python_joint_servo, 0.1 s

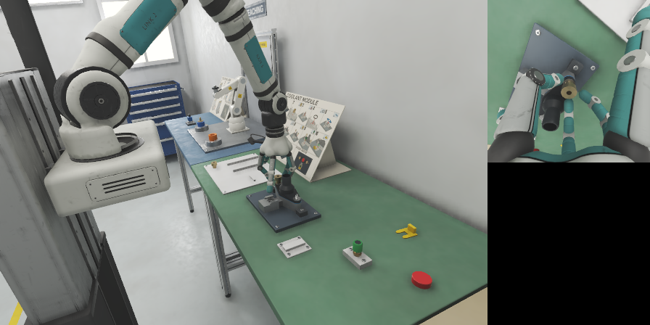R joints -20 43 111 1 26 40, 518 167 75, 0 1 -100, 94 -35 0, 38, tips 0 -27 147, 113 -37 129, 16 22 147, -16 22 146, -113 -36 129. Torso joints 831. Base. Camera 161 -628 515, 27 88 -40, 94 -33 -11
arm.servo_j([-0.345, 0.752, 1.930, 0.010, 0.453, 0.690])
arm.gripper.move(0.038)
arm.move_thumb(0.000, -0.027, 0.147)
arm.move_index(0.113, -0.037, 0.129)
arm.move_middle(0.016, 0.022, 0.147)
arm.move_ring(-0.016, 0.022, 0.146)
arm.move_little(-0.113, -0.036, 0.129)
torso.move(0.831)
base.move(0.000, 0.000, 0.000)

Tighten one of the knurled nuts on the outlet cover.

arm.servo_j([-0.340, 0.751, 1.931, 0.011, 0.455, 0.414])
arm.gripper.move(0.036)
arm.move_thumb(0.000, -0.026, 0.147)
arm.move_middle(0.015, 0.021, 0.147)
arm.move_ring(-0.016, 0.021, 0.146)
